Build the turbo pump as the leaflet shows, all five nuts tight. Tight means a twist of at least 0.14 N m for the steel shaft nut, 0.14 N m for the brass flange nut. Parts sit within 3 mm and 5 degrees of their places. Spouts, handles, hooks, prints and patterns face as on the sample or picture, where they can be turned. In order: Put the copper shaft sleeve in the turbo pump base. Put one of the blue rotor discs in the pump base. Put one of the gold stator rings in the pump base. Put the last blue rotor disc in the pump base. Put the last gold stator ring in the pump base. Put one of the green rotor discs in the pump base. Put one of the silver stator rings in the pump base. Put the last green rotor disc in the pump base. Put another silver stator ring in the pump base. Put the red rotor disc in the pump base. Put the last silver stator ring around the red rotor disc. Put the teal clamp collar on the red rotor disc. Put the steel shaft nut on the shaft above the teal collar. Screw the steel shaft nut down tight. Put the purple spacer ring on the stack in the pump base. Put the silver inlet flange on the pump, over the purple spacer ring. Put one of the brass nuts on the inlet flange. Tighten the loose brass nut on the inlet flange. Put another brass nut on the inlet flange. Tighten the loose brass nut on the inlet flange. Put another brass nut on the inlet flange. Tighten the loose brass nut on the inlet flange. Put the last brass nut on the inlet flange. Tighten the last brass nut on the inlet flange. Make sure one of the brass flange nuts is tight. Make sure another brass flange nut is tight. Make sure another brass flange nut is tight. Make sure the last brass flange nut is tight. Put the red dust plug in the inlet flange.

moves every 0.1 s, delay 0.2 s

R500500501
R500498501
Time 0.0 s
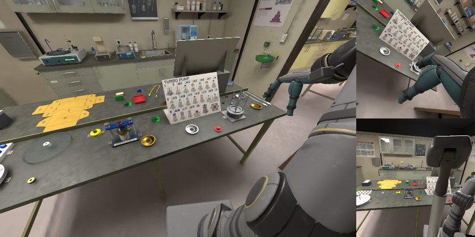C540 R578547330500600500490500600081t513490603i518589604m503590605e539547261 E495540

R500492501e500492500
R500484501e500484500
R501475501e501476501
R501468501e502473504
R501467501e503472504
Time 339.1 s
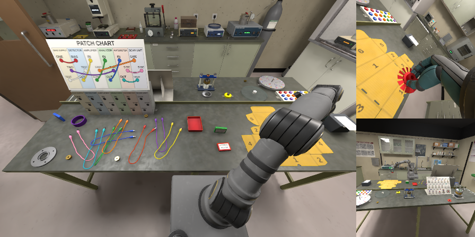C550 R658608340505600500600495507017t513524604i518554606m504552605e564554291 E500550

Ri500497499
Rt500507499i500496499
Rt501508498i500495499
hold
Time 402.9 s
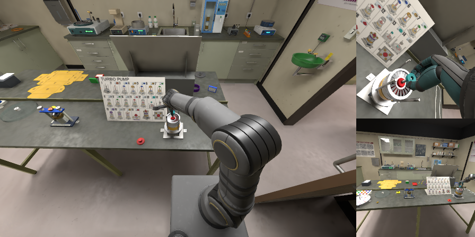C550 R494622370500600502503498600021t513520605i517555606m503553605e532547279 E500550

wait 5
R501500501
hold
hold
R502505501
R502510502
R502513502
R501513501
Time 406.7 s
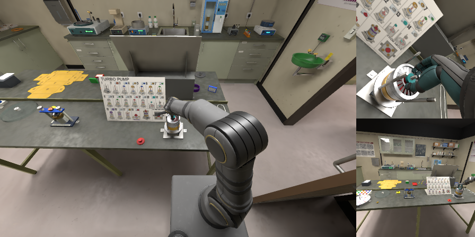C550 R494632370500600502503498600031t512517605i517561606m503560605e529548282 E500550

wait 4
Rt500497500i500503500m500503500
hold
Rm500503500
hold
hold
hold
R501494501
R501485500
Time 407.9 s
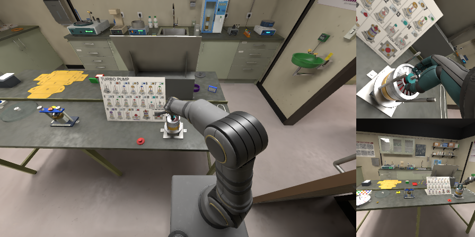C550 R494632370500600502503498600036t512515605i517564606m503564605e529548282 E500550

R501471500
R501458500
R501454501
R502459501
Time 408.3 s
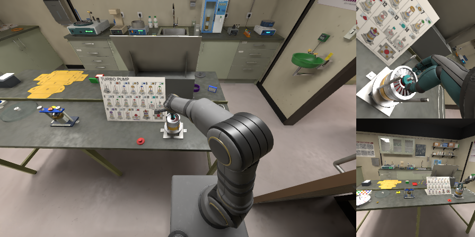C550 R494626370500600502503498600036t512515605i517564606m503564605e530547281 E500550

R501471500
R501484500
hold
hold
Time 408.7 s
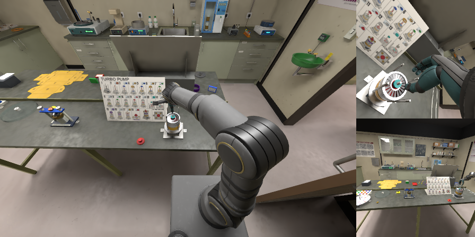C550 R494614370500600502503498600036t512515605i517564606m503564605e533546278 E500550

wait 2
Rt500497500i500504500m500496498
Rt500490501i498512501m500483489
Rt500481500i497520500m501477476
Rt500479498i496520498m502478465
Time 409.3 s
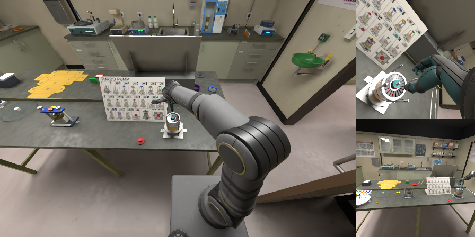C550 R495613370500600502503498600038t512513605i517566606m503561604e533546277 E500550

Rt500484497i497513497m502489470
Rm501496485
Rm500498494
Rm500500497
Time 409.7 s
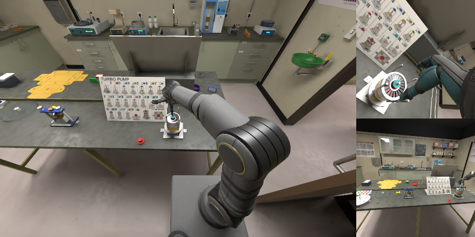C550 R495613370500600502503498600058t512492604i513588604m505537567e533546277 E500550

R502499502t501507501i500497501
R507496508500501500500t501513501i500492501m500501498
R515494517501502500500t500516501i500489501
R526498530501504500500t500513500i500488500
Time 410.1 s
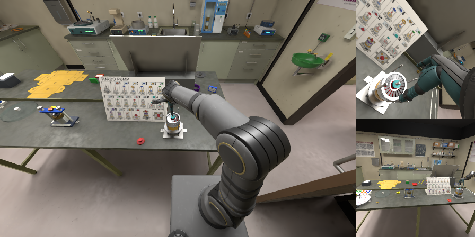C550 R495613371500600502503498600056t513493604i513587604m505536563e533546277 E500550

R536505541501505500500t500512500i500488500
R542514546501506500500t500507500i500489500
R544521547501507500500t500505500i500494500
R542527545501507501500t499500500i500499500
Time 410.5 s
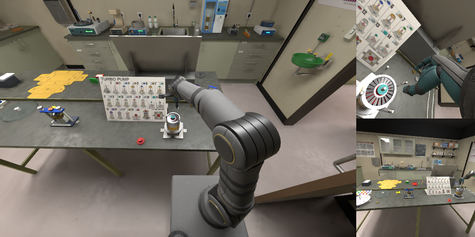C550 R503613380500600502507498600032t513510604i513571605m505537562e532547281 E500550

R541533544501507500500t500504500i500496500m500500499
R540537543501507500500t501500500i500498500m500499500
R539539543501507500500t501502500i500497500m500499500
R539540542501507500500t500499500i499500500m500500501
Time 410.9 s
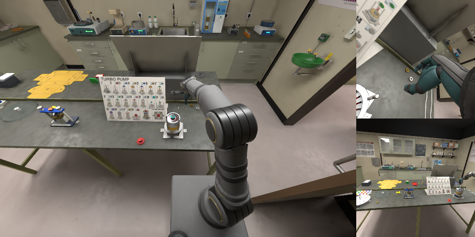C550 R516622395500600503515497599026t512513604i513566605m505537562e531552293 E500550

R539540542501507500500
R538540542502507500500i500501500
R537540541502507500500
R534539537501506500500
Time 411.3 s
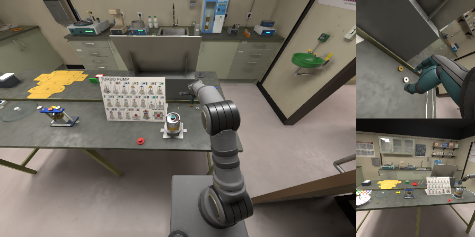C550 R529635409501600503523497597025t513513604i512565605m505536563e531561306 E500550

R528537530501505500500
R519534520
R510530511
R504520505
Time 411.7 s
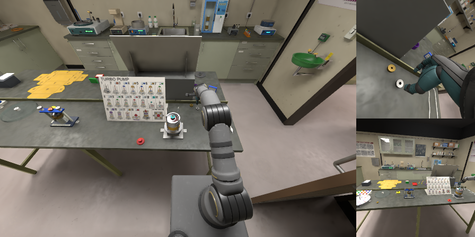C550 R540648421501600504530496595026t513513604i513566605m505537563e534574318 E500550

R501510501501500500500
R501502500
hold
hold
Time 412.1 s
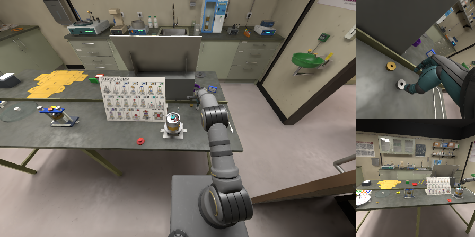C550 R541655423501600504530496595026t513513604i513566605m505537563e535580322 E500550

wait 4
R500499499
hold
hold
hold
R500509498
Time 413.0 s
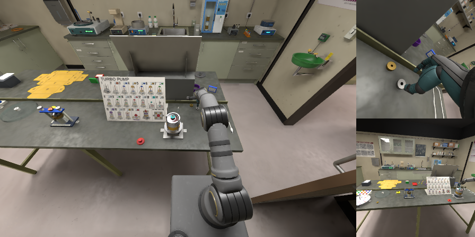C550 R541654423501600505530495595026t513513604i513566605m505537563e535580322 E500550

R500518496500501500500
R499526495
R500527496
R500523498
R501517499
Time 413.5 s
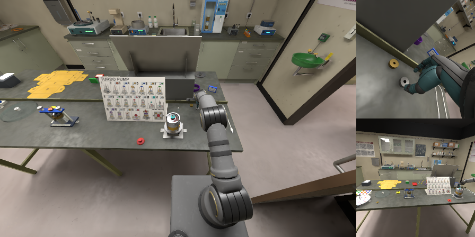C550 R541659422501600505531495595026t513513604i513566605m505537563e534581322 E500550

R500510500
R500504500
hold
hold
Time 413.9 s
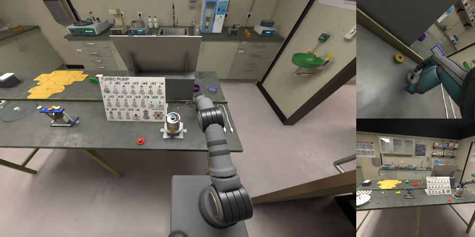C550 R541666421501600505531495595026t513513604i513566605m505537563e533584323 E500550

Rt500503500i500497500
Rt500508500i500492500
Rt500502500i500498500m500500499
Rt500507499i500494499m500500498
Rt500503500i500496500m500500499
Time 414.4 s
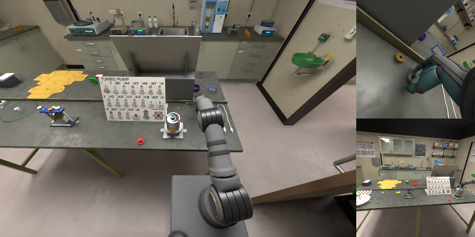C550 R541666421501600505531495595022t513515605i513563605m505537563e533585324 E500550

Rt500504500
Rt500503500i500496500m500500501
Rt500502500i500498500
Rt500507498i501492498m500500499
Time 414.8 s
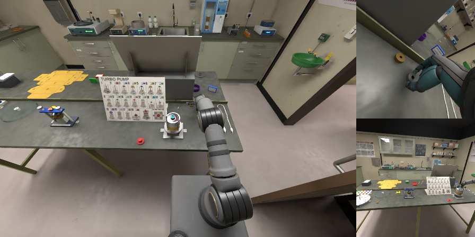C550 R541666421501600505531495595015t513520604i513558605m505536562e533585324 E500550

Rt501513496i502487496m500500497
Rt501515495i502485495
Rt501515496i502485496m500500497
Rm500500497
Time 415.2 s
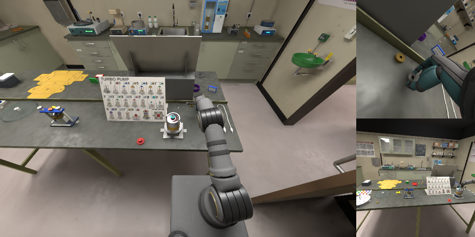C550 R541666421501600505531495595012t513522604i513556605m505536561e533585323 E500550

hold
Ri502485495m500500497
hold
hold
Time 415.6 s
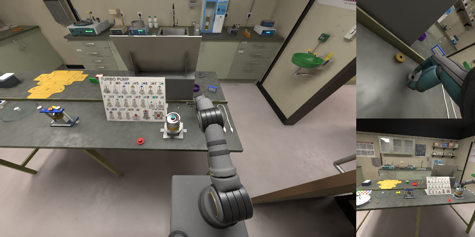C550 R541666421501600505531495595011t513523604i513556605m505537557e533585324 E500550

R500486499500499499500m500500498
R499471497500497499500
R491455489500488500500
R483448479500477501500m500501499
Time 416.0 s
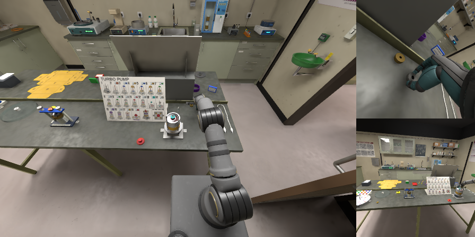C550 R541664421502600505531495595011t513522604i513555605m505537554e533584323 E500550

R473446469500465501500
R468447463500458500500
R464448461500454500500
R463448460500452500500
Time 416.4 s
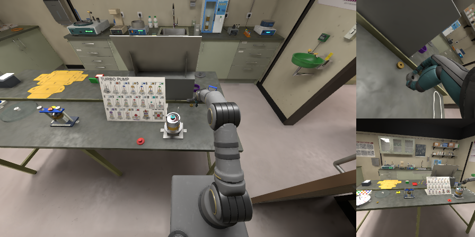C550 R535648414500600505505495600011t513522604i513555605m505537553e539571317 E500550

R463448460500452500500
R464447460500451500500
R464448459500451501500
R464450459500451501500
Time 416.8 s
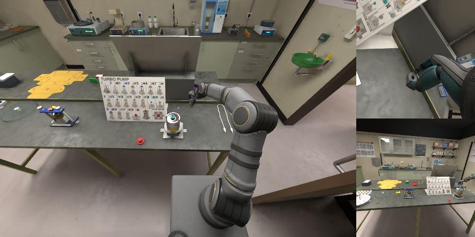C550 R523632401499600504454495589012t513522604i513555605m505538553e554561306 E500550

R465456460500450501500
R466463463499449501500
R469475468499449501500
R472485474499449501500
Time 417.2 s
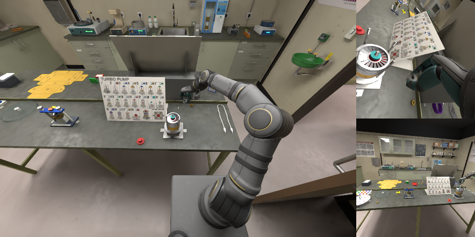C550 R511616388497600504414495551012t513522604i513555605m505538553e562560302 E500550

R476491476499449501500
R478493477499449501500
R481497476499450500500
R482502477499452500500
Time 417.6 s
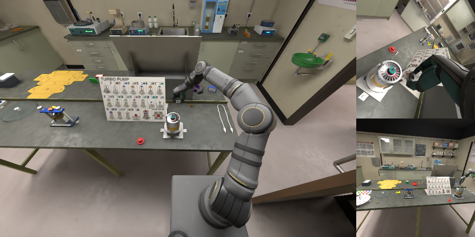C550 R501611379495600501400495495012t513522604i513555605m505538553e561567310 E500550

R486513481499460500500
R489523486500470500500
R495530491500483500500
R498530495500492500500
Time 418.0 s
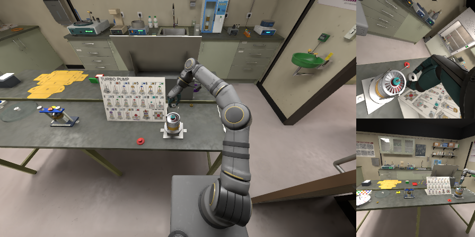C550 R496612371496600498416495446012t513522604i513555605m505538553e552575319 E500550

R500521498
hold
R500503500
R501500500500500500500
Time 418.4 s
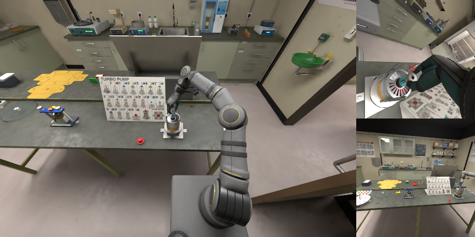C550 R494621370496600497423495437012t513522604i513555605m505538553e551579321 E500550

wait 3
R500502499
R499505499
R499507499
R500508500
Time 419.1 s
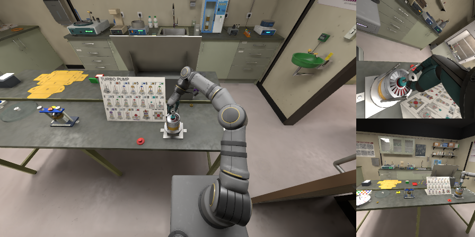C550 R494622370496600497423495437012t513522604i513555605m505538553e551579321 E500550

R501507500
R501506500
hold
hold
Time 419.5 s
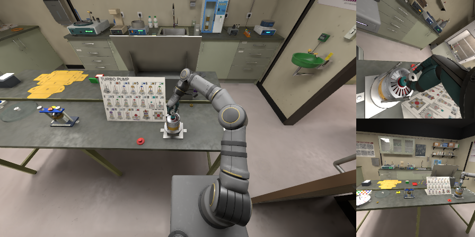C550 R494625370496600497423495437012t513522604i513555605m505538553e552580321 E500550

hold
hold
R501504500
R501507500
R501508500
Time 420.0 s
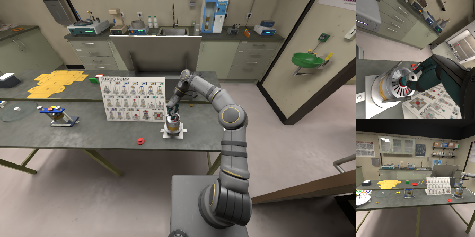C550 R494626370496600497423495437012t513522604i513555605m505538553e552580321 E500550

hold
hold
hold
R500501500500515500500
R500501500500532500500
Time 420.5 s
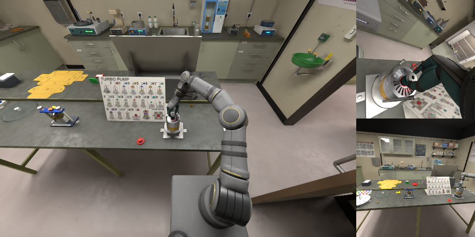C550 R494628370496600497423495437011t513522604i513555605m505538553e552580322 E500550

R500500500500553500500e538463465
R500500499500565500500
R500501499500573501500
R500501499500575501500
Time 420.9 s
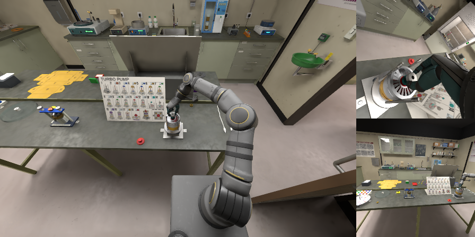C550 R494628370496600499408496461012t513522604i513555605m505538553e558575317 E500550

R500502499500576500500
R501503499500574500500
R501502500501565500500
R501501500501554500500
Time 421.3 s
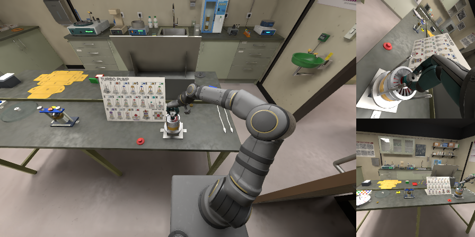C550 R494628370496600502409496542012t512522604i513555605m505538553e559556298 E500550

R501500500501545501500
R501500500500542501500
R501501500500544500500
R501501501500547499500e476503500
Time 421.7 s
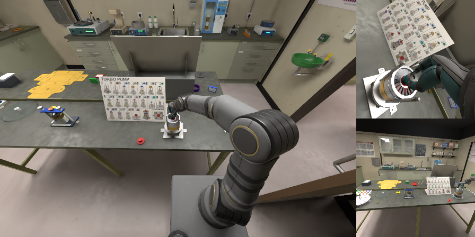C550 R494628370498600504456496590011t512523604i513556605m505538553e541547283 E500550

R500500501501552498500
R500500502501561498500
R501500502501569498500
R501500502501574498500
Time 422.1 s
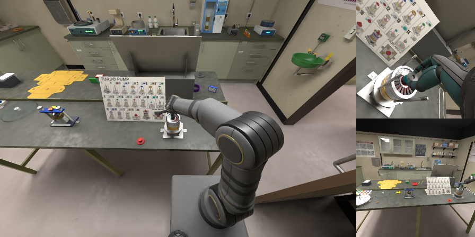C550 R494628370499600504506496600011t513524604i513557605m505538553e533547282 E500550

R501501501500576498500
R501501500500576498500
R500501500499574498500
R500501500499566498500
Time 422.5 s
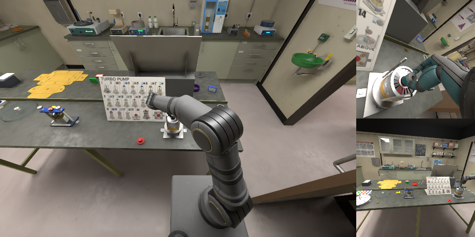C550 R494627370503600503576496565012t513522604i513555605m505538553e522554292 E500550

R500501499499553499500
R500500499499533499500
Rt504516496i502486496
R500500499499505499500
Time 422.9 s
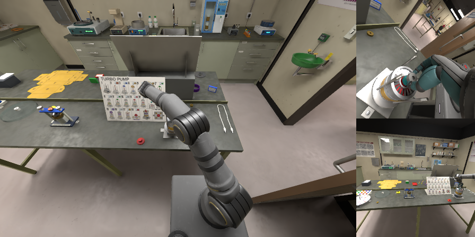C550 R494628370504600500600496494012t512522604i513555605m505538553e511570306 E500550

hold
hold
Rt501513496i502487496
Rt500506499i501494499
